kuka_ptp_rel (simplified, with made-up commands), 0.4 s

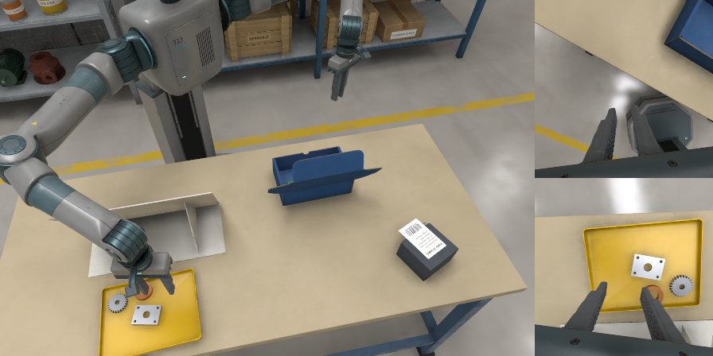R joints 99 67 -109 83 -85 79 -119, 598 -563 112, 0 1 -100, -72 -70 -1, 58. L joints 101 68 -105 123 94 -79 56, 486 343 150, 1 -10 -99, 3 -99 10, 25. Torso joints 697. Base. Camera 1110 -624 1068, -46 43 -78, 72 70 -4

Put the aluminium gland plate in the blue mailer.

R: PTP_REL {A1 -2.48, A2 1.87, A3 0.69, A4 -5.13, A5 0.53, A6 -1.20, A7 -5.87}
L: PTP_REL {A1 -0.03, A2 0.00, A3 -0.02, A4 -0.06, A5 0.00, A6 0.03, A7 -0.06}
